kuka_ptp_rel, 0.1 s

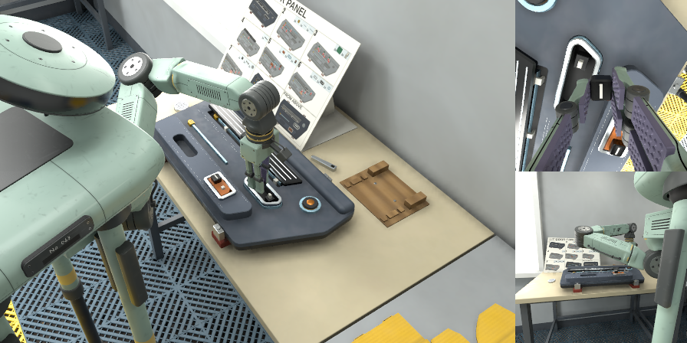R joints -44 104 65 129 64 99 0, 527 -139 966, 1 -1 -100, -100 1 -1, 21. Torso joints 619. Base. Camera -223 -718 1903, 57 45 -69, 62 -79 0

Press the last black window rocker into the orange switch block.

PTP_REL {A1 -4.69, A2 0.30, A3 -1.28, A4 2.22, A5 -1.60, A6 -0.16, A7 6.05}
GRIP(11.4)
SET_torso({t1 -0.8})
